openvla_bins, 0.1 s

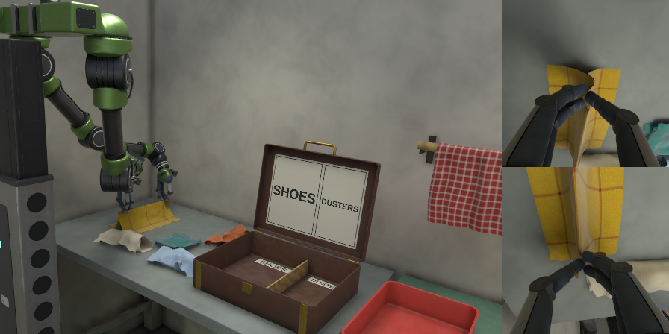R -560 188 1941, -2 98 21, 79 15 -59, 0, tips 0 -10 146, 12 3 148, -12 4 147. L -419 154 2122, -4 98 21, 79 16 -59, 0, tips 0 8 146, 12 -6 147, -12 -5 147. Base. Camera 1532, 5 -97 -23

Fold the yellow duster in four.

129 122 127 128 127 128 0 128 128 128 128 128 128 128 128 128 129 122 127 129 127 128 0 128 128 128 128 128 128 128 128 128 128 128 128
